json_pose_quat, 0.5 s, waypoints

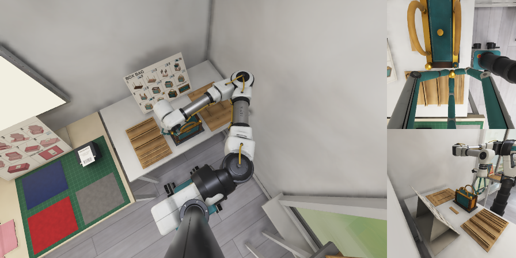R 395 -91 170, 0 0 -100, -86 51 0, 14, tips 0 -12 199, 13 7 199, -11 7 199. Base. Camera 33 -35 1116, 31 -18 -93, -50 -87 0
{"arm": {"position": [0.395, -0.091, 0.170], "rotation": [0.002, -0.496, 0.868, -0.001], "gripper": 0.014, "thumb": [0.000, -0.012, 0.199], "index": [0.013, 0.007, 0.199], "middle": [-0.011, 0.007, 0.199]}, "base": [0.000, 0.000, 0.000]}

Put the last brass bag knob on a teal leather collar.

{"arm": {"position": [0.388, -0.102, 0.169], "rotation": [0.002, -0.498, 0.867, 0.000], "gripper": 0.001, "thumb": [0.000, -0.004, 0.196], "index": [0.000, 0.000, 0.194], "middle": [0.002, 0.001, 0.195]}, "base": [0.001, 0.000, 0.000]}
